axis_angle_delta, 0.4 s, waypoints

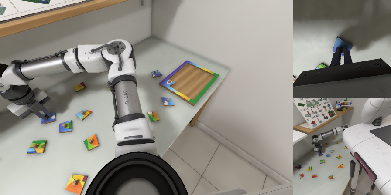R 610 366 23, 0 0 -100, 75 -66 0, 11. Base. Camera 245 -14 506, 62 -11 -77, -18 -98 0

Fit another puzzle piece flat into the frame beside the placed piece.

position: 0.3 -1.3 3.6; rotation: -0.02 -0.02 -1.00 2.5; gripper: 0.0
base: 0.0 0.0 0.0
